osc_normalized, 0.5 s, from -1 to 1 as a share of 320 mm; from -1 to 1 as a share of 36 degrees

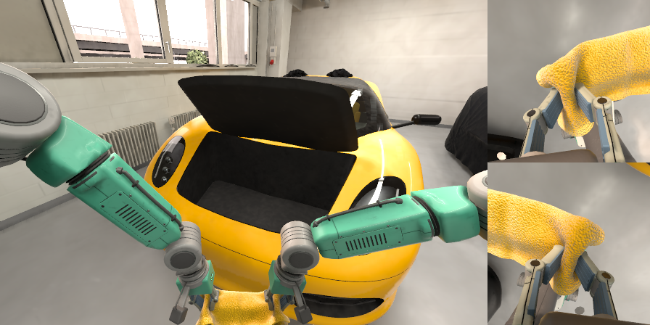R 430 -83 723, 0 14 -99, 0 -99 -14, 12. L 429 97 723, 0 -14 -99, 0 -99 14, 12. Base. Head 0 26. Camera 137 1 1275, 90 0 -44, 0 -100 0

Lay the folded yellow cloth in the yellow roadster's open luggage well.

[0.000, 0.000, 0.000, 0.000, 0.000, 0.000, 0.88, 0.000, 0.000, 0.000, 0.000, 0.000, 0.000, 0.89, 0.058, 0.024, -0.019, 0.000, 0.000]
